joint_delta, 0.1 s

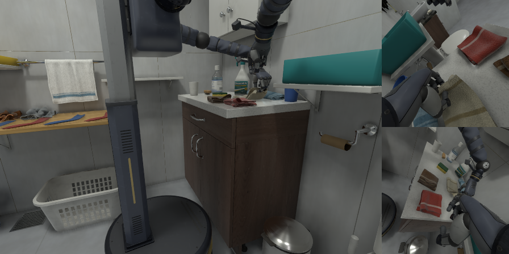R joints 65 74 -79 131 79 -47 -5, 393 -188 998, 0 1 -100, 48 87 1, 24, tips 17 20 106, 17 75 108, 6 44 75, -10 40 66, -21 39 60. L joints 79 9 -102 52 121 -57 -68, 588 -17 904, 1 9 -100, 15 98 9, 0, tips 17 -39 105, 19 -56 107, 6 -45 63, -10 -43 56, -22 -42 51. Torso joints 771. Base. Camera -162 -812 1000, 38 89 -26, 91 -41 -3

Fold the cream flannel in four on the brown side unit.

R500500500500500500500499t500500500i500500500m500500500l500500500 L502511504510501500497500t501492496i502509495m500500501r500500500l501501500 B500500500
